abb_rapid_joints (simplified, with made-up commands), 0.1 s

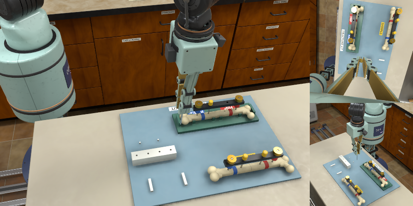R joints 46 31 109 0 42 133, 521 -505 175, -2 1 -100, 2 -100 -1, 12. Torso joints 221. Base. Camera 330 -1070 775, 13 69 -71, 98 -18 1
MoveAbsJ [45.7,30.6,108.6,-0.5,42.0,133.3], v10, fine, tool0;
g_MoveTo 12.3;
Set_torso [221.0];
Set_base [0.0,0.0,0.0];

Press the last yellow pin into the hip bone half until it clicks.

MoveAbsJ [42.4,31.9,105.5,1.5,43.5,135.1], v400, fine, tool0;
g_MoveTo 0.0;
Set_base [-0.1,0.0,0.0];
